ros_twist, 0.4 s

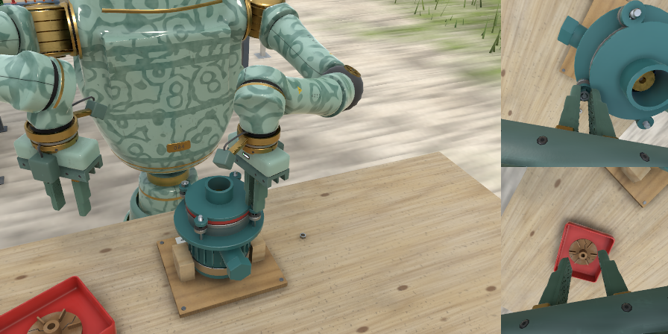R 458 -253 240, -1 0 -100, 61 79 -1, 36. L 510 46 200, 1 0 -100, -97 -25 -1, 12. Base. Camera 1072 -221 720, -74 34 -58, 39 92 4

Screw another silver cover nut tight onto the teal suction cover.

right_twist: {linear: {x: 0.000, y: 0.000, z: 0.000}, angular: {x: 0.00, y: 0.00, z: 0.00}}
right_gripper: {position: 0.036}
left_twist: {linear: {x: 0.000, y: 0.000, z: 0.000}, angular: {x: 0.00, y: 0.00, z: -0.01}}
left_gripper: {position: 0.026}
cmd_vel: {linear: {x: 0.000, y: 0.000}, angular: {z: 0.000}}
